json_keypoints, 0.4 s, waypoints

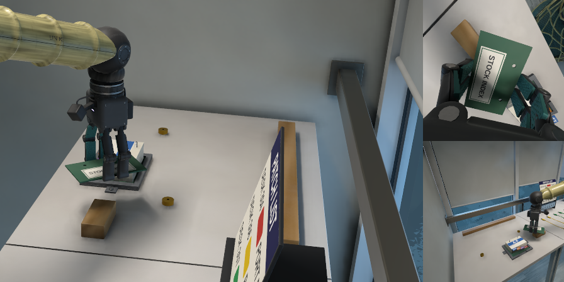R 538 -269 97, 0 -1 -100, -50 86 -1, 79. Base. Camera 699 -1526 698, 3 92 -39, 100 -1 6
{"arm": {"points": [538.3, -267.1, 217.3, 563.1, -311.5, 97.9, 513.2, -225.8, 96.8]}, "base": [0.0, 0.0, 0.000]}

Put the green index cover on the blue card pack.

{"arm": {"points": [540.8, -229.2, 217.5, 541.1, -277.3, 98.2, 541.0, -184.7, 96.8]}, "base": [0.5, 0.0, 0.000]}
